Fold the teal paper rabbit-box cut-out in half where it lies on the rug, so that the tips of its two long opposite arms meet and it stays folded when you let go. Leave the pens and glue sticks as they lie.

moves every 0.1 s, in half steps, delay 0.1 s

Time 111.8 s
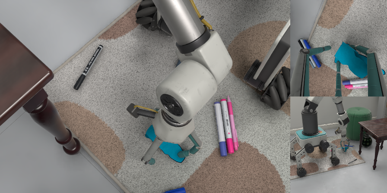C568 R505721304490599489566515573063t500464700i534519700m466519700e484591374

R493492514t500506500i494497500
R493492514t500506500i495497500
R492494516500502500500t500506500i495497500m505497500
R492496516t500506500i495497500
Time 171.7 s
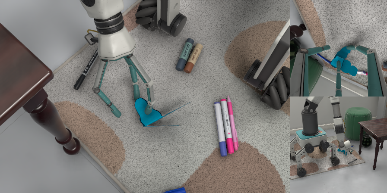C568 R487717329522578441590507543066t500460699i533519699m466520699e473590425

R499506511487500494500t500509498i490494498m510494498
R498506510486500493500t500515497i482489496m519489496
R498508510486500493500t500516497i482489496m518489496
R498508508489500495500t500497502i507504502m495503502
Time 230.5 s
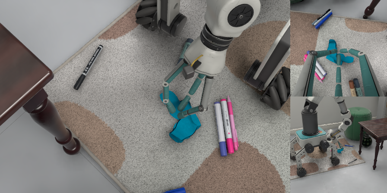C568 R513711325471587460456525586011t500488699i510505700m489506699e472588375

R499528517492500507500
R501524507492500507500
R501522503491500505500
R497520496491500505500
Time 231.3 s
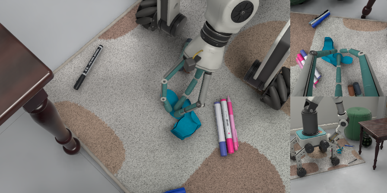C568 R511717326465581452454530584011t500488699i510505700m490506699e481591379

R494518493491500509500e524508514
R496518494490500507500e525508518
R496514494493500506500e514506513
hold
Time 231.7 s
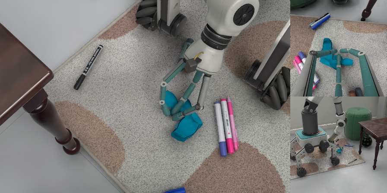C568 R510719325462576448453532582011t500488699i510505700m490506699e486593381

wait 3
Rm499500501
hold
R499508497497500501500
R496512494496500505500e507502510
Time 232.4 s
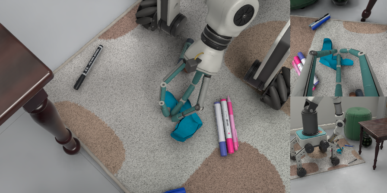C568 R510719325461575447453533582011t500488699i510505700m490506700e489594382

R494516493493500506500e517504515
R493516490493500506500e524506516
R493518490493500506500m499500500e526504515
R492516489492500507500e529504514
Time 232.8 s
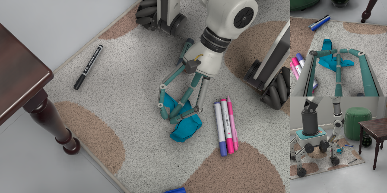C568 R509720323459573445452535581011t500488699i510505700m490506700e493595384

R493516488492500507500e530504512
R489514486490500507500e529504509
R489514486492500507500m497502501e527502508
R489514486493500506500m495503502e525500507
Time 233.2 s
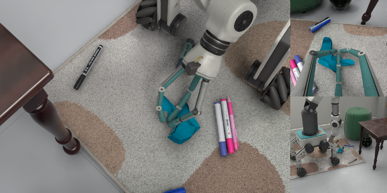C568 R508721321457569442451536579008t500488699i510505700m493504698e500595386

R491514491m494504502
Rm492504502
Rm490505503
Rm489507504
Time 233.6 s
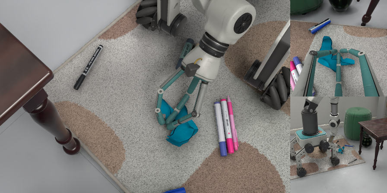C568 R507722320456568441450537579006t500488699i510505700m496502697e504595387

Rm487508504
Rm486508504
Rm485509505
R495506497m484510505
R495502497500500500500m483510505
R495498497503500499500m482510505e449500505
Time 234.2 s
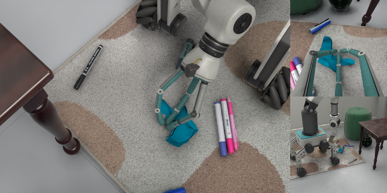C568 R507721320457568441451537579007t500488699i510505700m494503699e503595387

R495492497505500498500m483510504e437500508
R496486498507500494500m484511504
R497482496511500492500
R497476496514500489500
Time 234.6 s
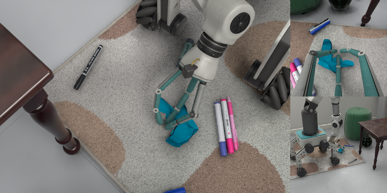C568 R506720320458571443452535580014t500488699i510505700m485508701e497595388

R497470496518500486500m493506502
R496466505521500483500m498502501
R494464513524500482500m508495498
R494470526521500483500m511493497
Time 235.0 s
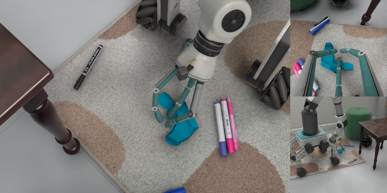C568 R506715321464579451454531584020t500488699i510505700m478514703e483594388

R496478536517500488500m510493497
R496488531
R499496522506500496500
hold
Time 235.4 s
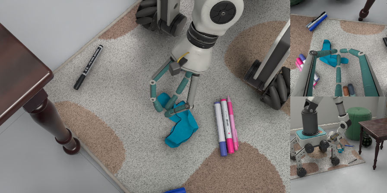C568 R506712326469585458456526586011t500488699i510505700m489506700e472592391

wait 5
R500502500
hold
hold
Re485494491
Re479488475
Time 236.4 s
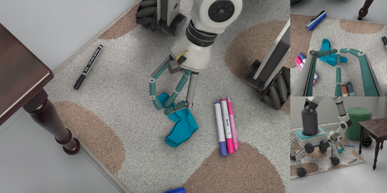C568 R506712327470586459456525586011t500488699i510505700m489506700e471591391

Re476484458
Re474480446
Re477480441
R501504507
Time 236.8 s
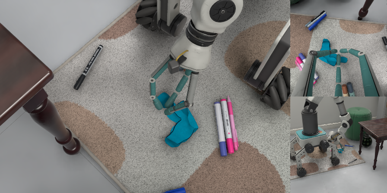C568 R506712327470586459456526586011t500488699i510505700m489506700e469590386

R506504516
R507506523499500502500
R508510521496500505500
R508514517493500506500
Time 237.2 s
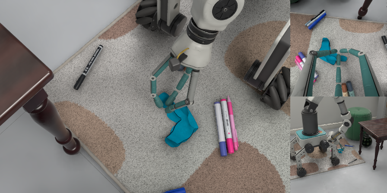C568 R506712328469586459456526586011t500488699i510505700m489506700e469589382

R505518509493500506500
R501520503493500506500
R498520499491500505500
R498520495490500507500
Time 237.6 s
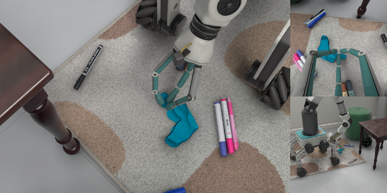C568 R507714330467583456455527585011t500488699i510505700m489506700e472590384

R496520494489500508500
R494520493489500508500
R493518490489500508500e523508513
R495518491489500508500e524508516
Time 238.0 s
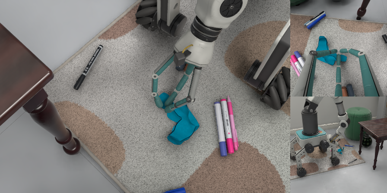C568 R506716329464580451454530584011t500488699i510505700m489506700e478592385

R494518493490500507500e526508519
R496516494492500507500e517506515
Re507502510
hold
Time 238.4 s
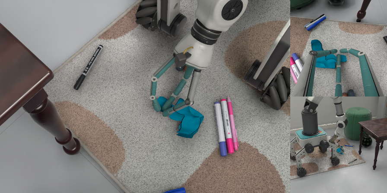C568 R505718328461576448453533582011t500488699i510505700m490506699e484594387

hold
hold
hold
hold
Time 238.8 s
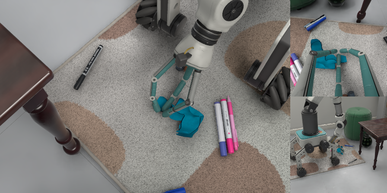C568 R505719327460575447453533582010t500488699i510505700m490506699e485594388

Rm499501500
hold
R499506497497500501500
R495510496496500503500
R496514494494500504500m499500501e513502510
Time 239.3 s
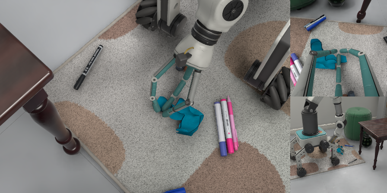C568 R505719327460574447453533582011t500488699i510505700m490506699e485594388

R495516491493500506500e520504514
R494518489493500506500e524504514
R493518490493500506500e524504511
R490516489493500506500e523502508
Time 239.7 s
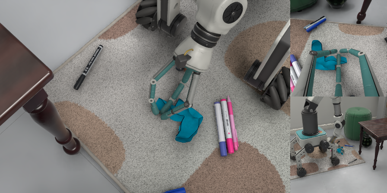C568 R504720326459572444452535580010t500488699i510505700m490506700e490595389

R492514489493500506500e523502508
R491512487493500506500m497502501e520502505
R492512489m496503501e515502505
R493512490496500503500m494504502e507500503
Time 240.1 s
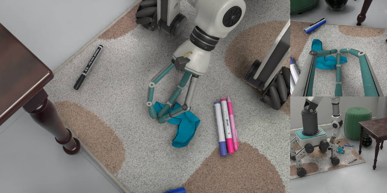C568 R502721324457569442451537579008t500488699i510505700m493504699e496596390

R493512492496500503500e499500502
Rm491504503e496502500
Rm490505503
Rm488506504
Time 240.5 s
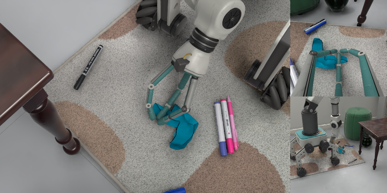C568 R502722323456568441451537579006t500488699i510505700m496503698e498596391

Rm486507504
Rm485507504
R496506498499500502500m484508504
R496502498500500500500m483508504
R496498498503500499500m483509505
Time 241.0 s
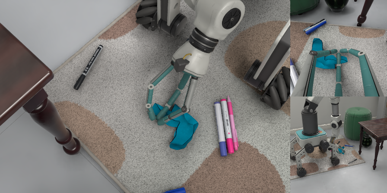C568 R502721323456568441451537579007t500488699i510505700m494503698e498596391

R496492498504500497500m483509504
R498486499507500494500
R498480499511500492500m486508504
R499474497516500490500
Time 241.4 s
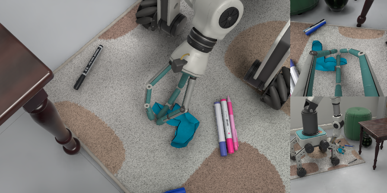C568 R501720323458571443452536580014t500488699i510505700m485507700e492596391

R499466493519500487500m494505502
R505456489524500482500m501501500
R515446487527500480500m510495497
R534442485528498478500m511494497
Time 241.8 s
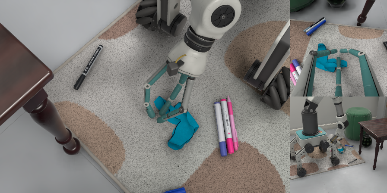C568 R502715323464580452454530584019t500488699i510505700m479512703e479594392

R553444481531494477500m508495497
R573458477527490480500
R584472471523488484500
R573486477m501499500
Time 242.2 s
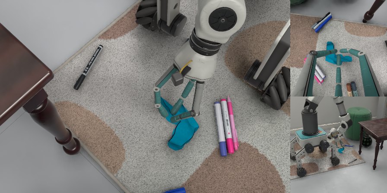C568 R511707320475590464455522586011t500488699i510505700m489506699e470591390

R548494483
hold
hold
hold
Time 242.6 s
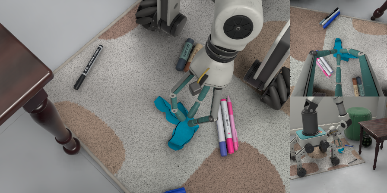C568 R519706318478592467453520586011t500488699i510505700m490506699e473591386

hold
R508524493488498507500
R515540487478496514500
R519548487472494518500
R515542487472494518500
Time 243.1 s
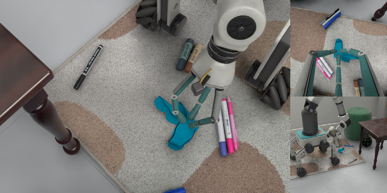C568 R519708317476590463452522585011t500488699i510505700m490506699e477592386

R511536492475496515500
R507534494478498514500
R505536498478498514500
R504538500478500514500
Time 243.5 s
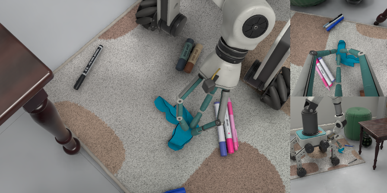C568 R521713314469581450448529580011t500488699i510505700m490506699e488594386

R502536501479500512500
R501532498482500509500
R498528495487500509500
R498526495490500507500
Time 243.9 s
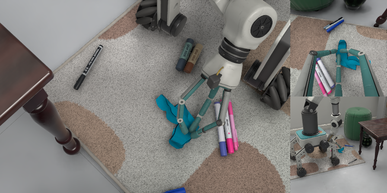C568 R521717314464573441445535576011t500488699i510505700m490506699e501595386

R496524494493500506500
R498524495494500504500
R498526495m498501501
R498524495496500503500m497502501e560490499
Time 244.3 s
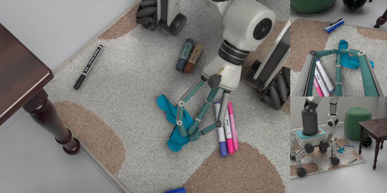C568 R520720313462569438444537574009t500488699i510505700m492504699e512595386

Rm496503502e544492501
hold
Rm495504502
Rm494504502
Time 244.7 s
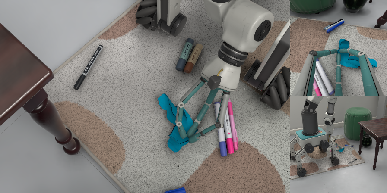C568 R520721312462568437444537574009t500488699i510505700m493504699e521593386

hold
Rm493505503
Rm492505503
R500512500502500501500
R498504499503500499500m491505503
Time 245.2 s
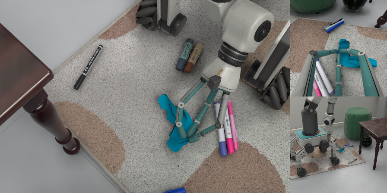C568 R520721312462568437444537574008t500488699i510505700m493504699e521593386

R499498497504500497500m490506503
R498492495506500496500
R500488496509500495500m491506503
R498482495511500494500m493505502
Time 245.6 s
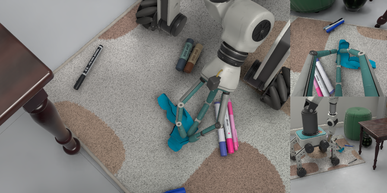C568 R520720312463570439444536575012t500488699i510505700m488507700e512595386

R497476496515500492500
R496466494519500487500m498502500
R496456498526500483500m503498499e383496523
R497446501531500481500m506496498
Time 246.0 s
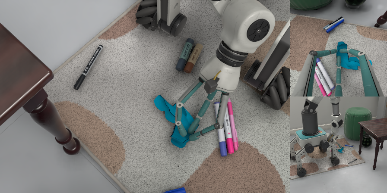C568 R520716312467577446446532578016t500488699i510505700m483511701e498595386

R498438508534502479500m506496498
R500436513535504477500
R503452512526502481500
hold
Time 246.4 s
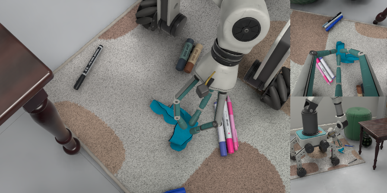C568 R520707315476589461451523584011t500488699i510505700m489507699e482594389

R505490504506500496500
hold
hold
hold
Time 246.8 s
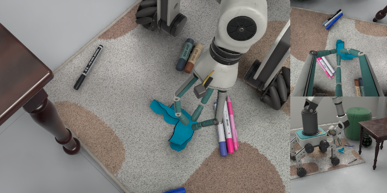C568 R520705316478591466452521585011t500488699i510505700m489506699e477593390

R499490497503500499500t500497500i503502500m498501500
R495474496505500498500
R493452492509500495500t500492500i507504500m493504500
R491436491510500493500t500498500i502501500m498501500
R491418487513500491500t500494500i505503500m494503500
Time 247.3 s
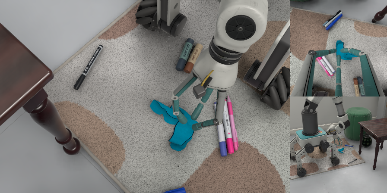C568 R520702316479592468452519585019t500484699i514508700m487508699e475592390

R487408485515500492500t500497500i502502500m497501500
R485400484518500491500t500492500i507504500m493504500
R485400484518500491500t500498500i502501500m498501500
R487402485516500490500t500494500i506503500m495503500
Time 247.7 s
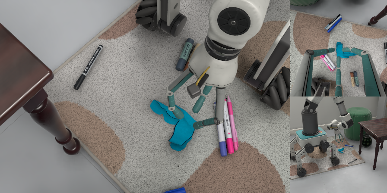C568 R518688314484595474453515587032t500477699i519511700m481511699e467589389

R487406485515500492500t500498500i502501500m498501500
R488412488515500492500t500493500i507504500m493504500
R488420488514500493500t500498500i502501500m498501500
R489432490512500493500t500494500i506504500m494503500
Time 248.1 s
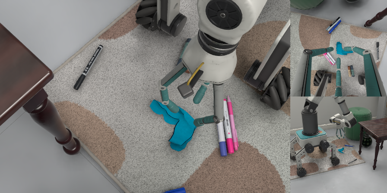C568 R516673312489598482453511588043t500472700i524514700m476514699e460586386

R491444491510500493500t500498500i502501500m498501500
R494458493t500493500i506504500m494504500
R496468494505500498500t500498500i502501500m498501500
R500480496t500493500i506503500m494503500
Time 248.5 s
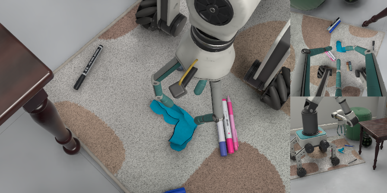C568 R515663311493599488454507588055t500466700i529517700m471517700e456583384

R499488497t500490500i509505500m491505500
R501496498503500499500t500485500i513508500m487508500
R501498498t500484500i515509500m485509500
Rt500483500i515509500m485509500
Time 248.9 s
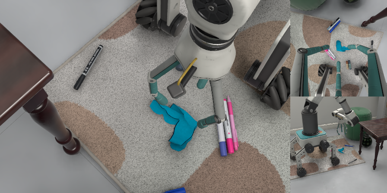C568 R515660311494599490454506588079t500454700i539523700m461523700e455583383

Rt500483500i515508500m485509500
Rt500483500i515508500m485509500
Rt500484500i515508500m485508500
Rt500484500i515509500m485508500
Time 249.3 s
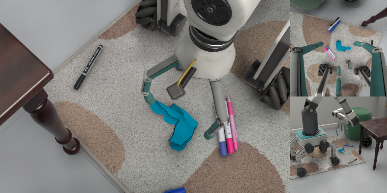C568 R515660311494599490454506588119t500434700i557533700m443533700e455583382

Rt500484499i514509499m486508499
Rt500484499i514509499m486508499
Rt500484497i514508497m486509497
Rt500484493i514508493m486509493
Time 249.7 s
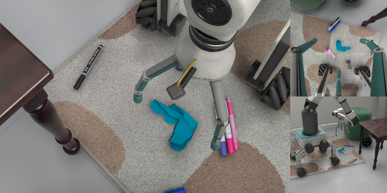C568 R515660311494599490454506588170t500409699i579546700m421545699e455583382

Rt500484490i514508490m486508490
Rt500483489i515509488m485508488
Rt500483491i516509489m484509489
hold
